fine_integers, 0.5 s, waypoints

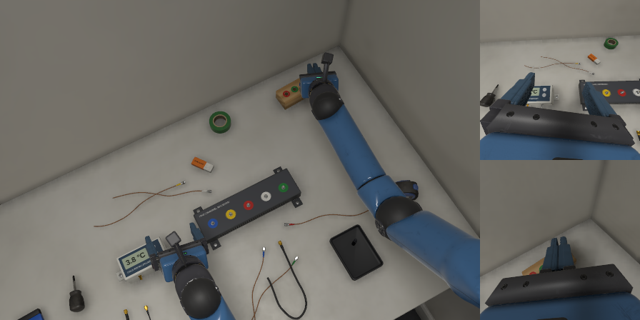R 708 -573 95, 61 -58 -54, -69 -72 0, 5. L 649 31 178, 76 -27 -60, -46 -86 -20, 94. Base. Camera 285 121 1318, 30 -27 -92, -75 -66 -5
70833,-57260,9461,23045,-9228,12602,489,64892,3064,17796,26501,-8031,13939,9400,0,0,0

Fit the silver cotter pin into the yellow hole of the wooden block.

70801,-57266,8694,23042,-9227,12603,0,64893,3057,17796,26501,-8031,13939,9400,2,4,2
